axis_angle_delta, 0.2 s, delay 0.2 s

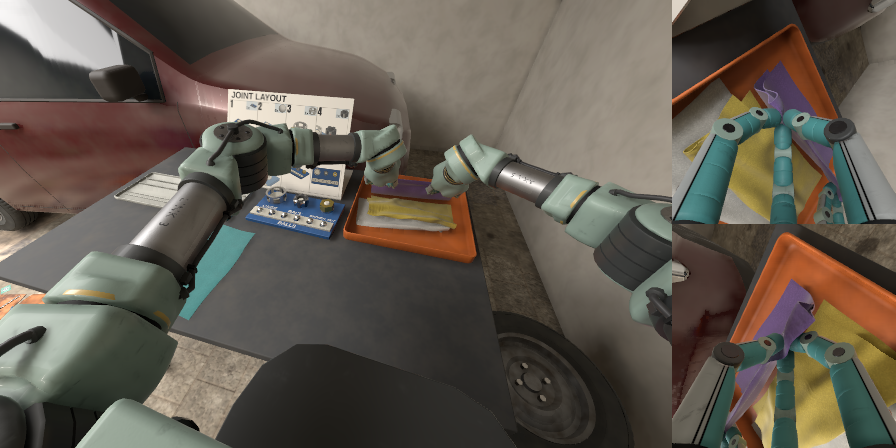R 773 -77 78, 69 3 -72, -72 -4 -69, 4, tips 0 -8 147, 9 6 147, -8 7 147. L 753 93 88, 69 4 -72, 72 3 69, 4, tips 0 8 146, 9 -6 147, -9 -7 147. Base. Head 18 42. Camera 107 26 483, 70 23 -67, 31 -95 0

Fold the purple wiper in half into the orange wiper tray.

right position: -1.2 0.0 -0.5; rotation: 0.01 1.00 -0.01 2.9; gripper: 0.0; thumb: 0.0 0.4 -0.2; index: 0.0 -0.2 0.0; middle: 0.0 -0.2 0.0
left position: -1.3 0.0 -0.5; rotation: -0.13 0.99 0.00 2.8; gripper: 0.0; thumb: 0.0 -0.3 -0.2; index: 0.0 0.2 0.0; middle: 0.0 0.2 -0.1
base: 0.0 0.0 0.0
